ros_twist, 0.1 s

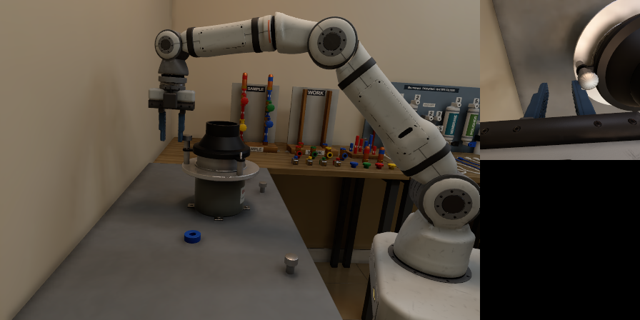R 704 51 1021, 1 0 -100, -92 -40 -1, 34. Camera 268 748 1175, 32 -91 -25, -94 -34 6

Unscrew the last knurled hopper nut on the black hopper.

twist: {linear: {x: -0.095, y: -0.057, z: 0.003}, angular: {x: 0.00, y: 0.00, z: 0.00}}
gripper: {position: 0.035}
